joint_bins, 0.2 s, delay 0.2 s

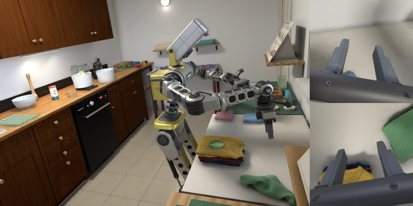R joints 80 51 -73 75 80 -91 15, 546 -343 984, 11 1 -99, 14 -99 0, 50. L joints 13 69 -27 128 33 -25 35, 479 204 1019, 81 -49 -31, -51 -86 0, 40. Torso joints 432. Base. Camera 491 -1386 1501, -40 86 -31, 92 37 -14

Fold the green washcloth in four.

121 127 127 119 124 131 146 115 128 128 128 128 128 128 128 93 128 128 128 128
